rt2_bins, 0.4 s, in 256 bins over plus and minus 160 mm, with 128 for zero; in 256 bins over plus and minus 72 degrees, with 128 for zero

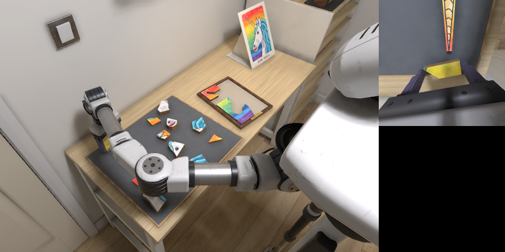R 845 197 50, 0 0 -100, -23 97 0, 86. Base. Camera 188 458 842, 45 -49 -74, -74 -67 0

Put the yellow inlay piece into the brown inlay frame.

0 115 87 137 128 128 124 78 128 128 128
